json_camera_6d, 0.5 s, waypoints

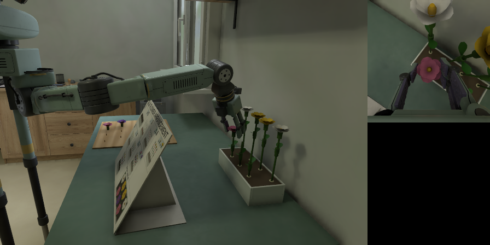R 186 25 885, 32 74 59, 72 22 -66, 49. Base. Camera 465, 2 -95 -31
{"arm": {"position": [0.186, 0.025, 0.885], "rotation": [0.618, -0.635, 0.464, 0.720, 0.220, -0.658], "gripper": 0.049}, "base": [0.000, 0.000, 0.000]}

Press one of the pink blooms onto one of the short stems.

{"arm": {"position": [0.187, 0.037, 0.888], "rotation": [0.619, -0.634, 0.465, 0.720, 0.221, -0.658], "gripper": 0.040}, "base": [0.000, 0.000, 0.000]}
